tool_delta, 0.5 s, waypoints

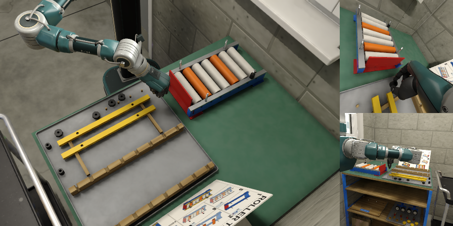R 9 916 640, 0 100 -1, 98 0 -19, 5, tips 14 32 124, 16 59 125, 6 44 67, -10 40 59, -21 39 53. Base. Camera 1013, 5 86 51, 100 -5 0

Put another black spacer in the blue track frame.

R571551452500500500495t503511497i501490497m500500496r500501498l500501499 B500500500
